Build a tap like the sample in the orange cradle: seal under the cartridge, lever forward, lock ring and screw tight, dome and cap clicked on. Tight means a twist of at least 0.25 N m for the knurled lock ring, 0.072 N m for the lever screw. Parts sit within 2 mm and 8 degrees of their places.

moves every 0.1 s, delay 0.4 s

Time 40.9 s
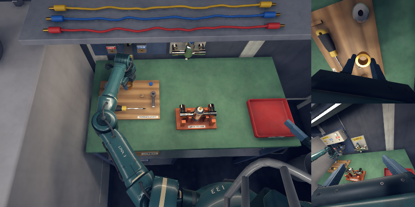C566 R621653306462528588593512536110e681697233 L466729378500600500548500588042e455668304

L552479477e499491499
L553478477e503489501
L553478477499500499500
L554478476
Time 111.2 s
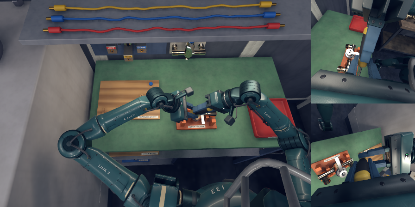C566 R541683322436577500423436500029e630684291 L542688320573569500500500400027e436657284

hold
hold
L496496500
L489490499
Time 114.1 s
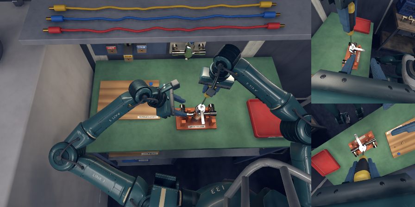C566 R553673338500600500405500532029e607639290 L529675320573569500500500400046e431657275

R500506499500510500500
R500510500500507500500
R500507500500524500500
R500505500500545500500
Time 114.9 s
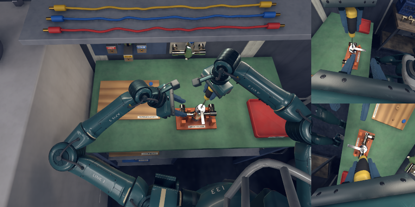C566 R553676337500600500457500590029e610638290 L529675320573569500500500400046e431657275

R500504500500556500500
R500504501500557499500
R500504501500558499500
R500504501500557499500
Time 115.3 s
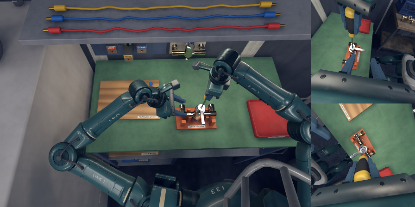C566 R553676337500600500539500592029e610636289 L529675320573569500500500400046e431657275

R500504500500557500500
R500504501500558500500
R500504501500557499500e496492496
R500504501499557499500
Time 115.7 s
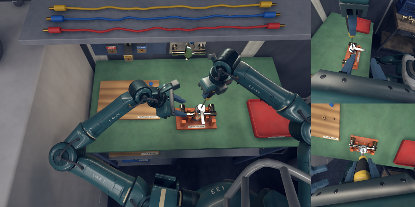C566 R553676337500600500595500531029e609634288 L529675320573569500500500400046e431657275

R500504500500556499500
R500504500500557499500
R500504500500557499500
R500504500500557499500
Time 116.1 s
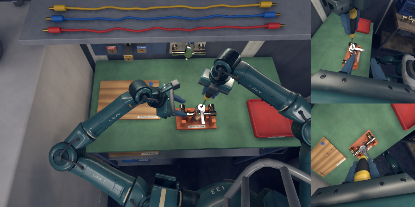C566 R553676337500600500585501448029e609631287 L529675320573569500500500400046e431657275

R500504500500556499500
R500504500500553500500
R501504501499534500500
hold
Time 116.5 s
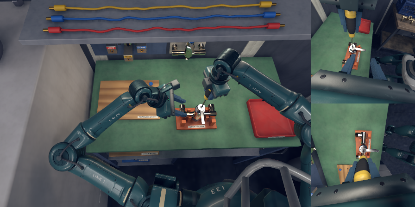C566 R553676337500600501516501401029e607628285 L529675320573569500500500400046e431657275

R500504500
R500504500500500499500
R500504500
hold
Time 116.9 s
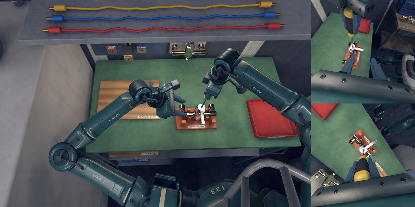C566 R553676337499600500456500410029e606625284 L529675320573569500500500400046e431657275

R500503500
R500498500
R500493500500495500500
R500493500500475500500
R500496500500454500500
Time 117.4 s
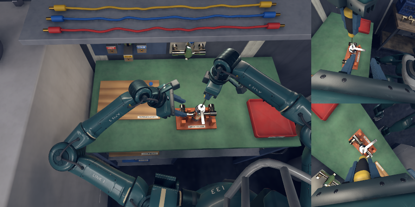C566 R553676337500600500455500410029e606625284 L529675320573569500500500400046e431657275

R500499501500444500500
R500500501500442500500
R500500500499442500500
R500499500499442500500
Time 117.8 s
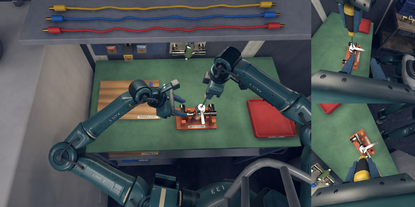C566 R553674337500600500480500402029e606626284 L529675320573569500500500400046e431657275

R500500500500442500500
R500500501500442501500e501503502
R500499501500443500500
R500499500500441500500
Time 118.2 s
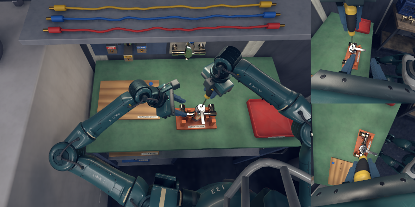C566 R553674337500600500561500421029e607629286 L529675320573569500500500400046e431657275

R500500500499442500500
R501500501499442500500
R500500500500442501500
R500499500500442501500
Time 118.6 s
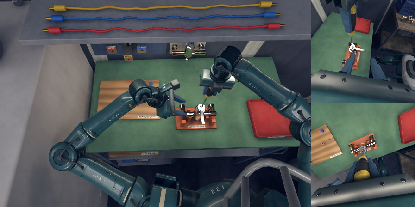C566 R553674338500600500600500496029e607631287 L529675320573569500500500400046e431657275

R501499501499442500500
R500500501499442500500
R500500501500442500500
R501500500500441500500
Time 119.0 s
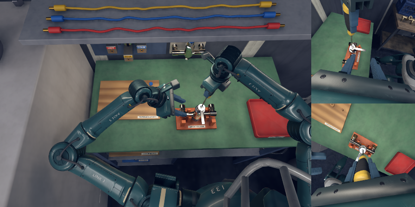C566 R553674338500600500567500575029e608634288 L529675320573569500500500400046e431657275

R501499500499442500500
R500499501499442500500
R500499501500442500500
R500500501500446500500
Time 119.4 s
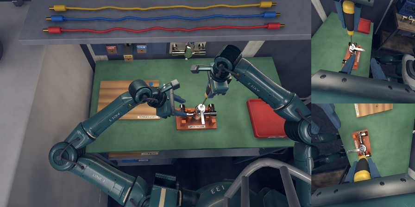C566 R554674338500600500485500599029e608636289 L529675320573569500500500400046e431657275

R500500501499466500500
hold
hold
hold
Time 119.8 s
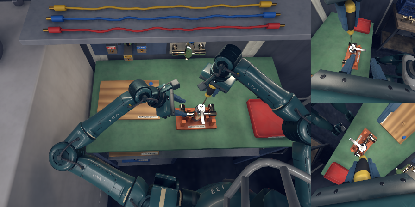C566 R554673339500600500421500561029e608638290 L529675320573569500500500400046e431657275

R499501496500496500500
R499503493500493501500
R499506495
R500509498500503500500
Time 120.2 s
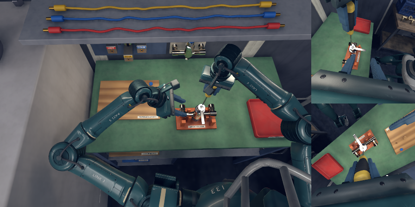C566 R554673339501600500406501535029e607639290 L529675320573569500500500400046e431657275

R500507500500524499500
R500503500500546499500e501495497
R500502500500557500500
R500502500500558500500
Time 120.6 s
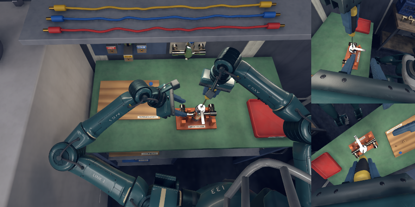C566 R553675337500600500404500530029e609639291 L529675320573569500500500400046e431657275

R500502500500560499500
R500502500500560499500
R500502500500559499500
R500502500501559500500
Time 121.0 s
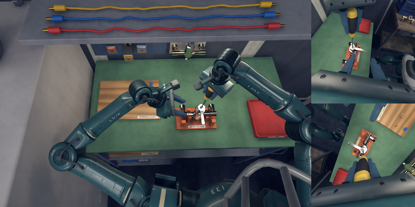C566 R553676337500600500444500583029e610638290 L529675320573569500500500400046e431657275

R500502500501559499500
R500502500500559499500
R500502501500559500500
R500502501500559500500
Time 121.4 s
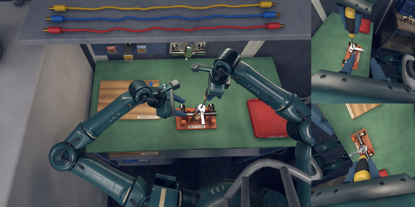C566 R553676337500600500529500596029e610636289 L529675320573569500500500400046e431657275

R500502500500558499500
R500502500500559499500e497491496
R500502500500559499500
R500502501500559499500
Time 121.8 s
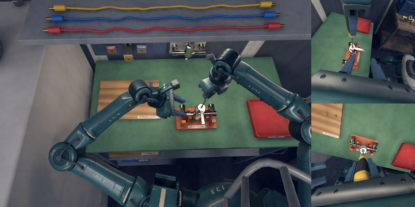C566 R553676337499600500592500538029e610634288 L529675320573569500500500400046e431657275

R500502501500559499500
R501502500500560499500
R501502500500559499500
R501502500500558499500
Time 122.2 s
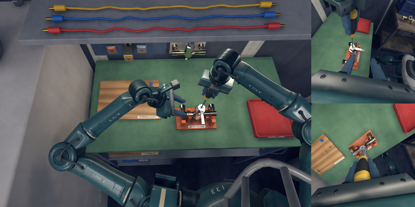C566 R553676337500600500589500454029e609631287 L529675320573569500500500400046e431657275

R500502500500559499500
R500501500500556499500
R500497500500535499500
R501493500500508500500
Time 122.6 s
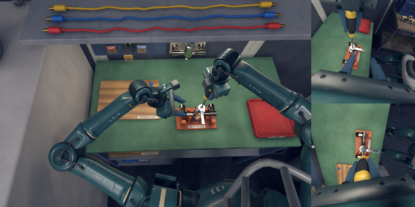C566 R553676337499600500520500402029e608628285 L529675320573569500500500400046e431657275

R501493501500478500500
R500496501500454500500
R499499500500444500500
R500499500500443500500
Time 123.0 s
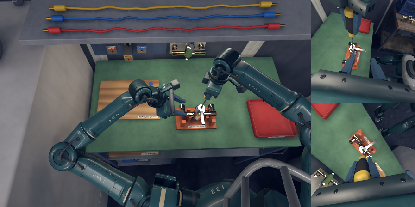C566 R553675337500600500459500409029e606625284 L529675320573569500500500400046e431657275

R500500500499442500500
R500500501499442500500e500505502
R500500501500442500500
R500499501500442501500
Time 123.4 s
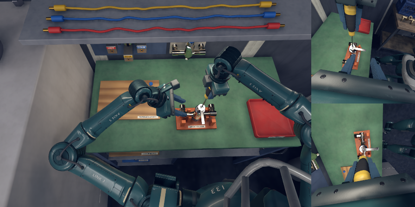C566 R553674337500600500525500403029e607627285 L529675320573569500500500400046e431657275

R500499500500443501500
R500500500500443500500
R500499500500442500500
R500499500499441500500
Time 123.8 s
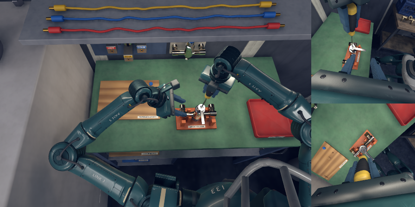C566 R553674338500600500590500457029e607629286 L529675320573569500500500400046e431657275

R501500500499441500500
R500500501500442500500
R500500501500443500500
R500499501499442500500
